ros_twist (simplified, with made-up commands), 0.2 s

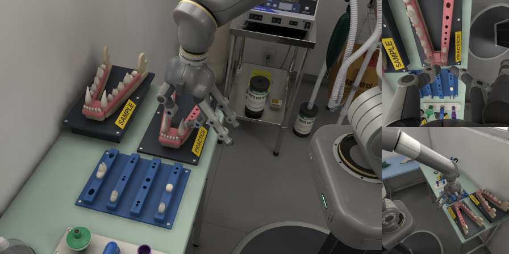R 463 -126 117, 8 -2 -100, -92 39 -8, 20, tips 0 -23 176, 30 123 158, 0 21 178, -30 124 157. Base. Camera 480 554 746, -4 -72 -70, -100 1 5

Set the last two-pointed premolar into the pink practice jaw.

twist: {linear: {x: 0.007, y: 0.033, z: 0.003}, angular: {x: -0.01, y: -0.05, z: 0.01}}
gripper: {position: 0.020}
thumb: {thumb_x: 0.000, thumb_y: 0.000, thumb_z: 0.000}
index: {index_x: 0.000, index_y: 0.000, index_z: 0.000}
middle: {middle_x: 0.000, middle_y: 0.000, middle_z: 0.000}
ring: {ring_x: 0.000, ring_y: 0.003, ring_z: -0.005}
cmd_vel: {linear: {x: 0.000, y: 0.000}, angular: {z: 0.00}}
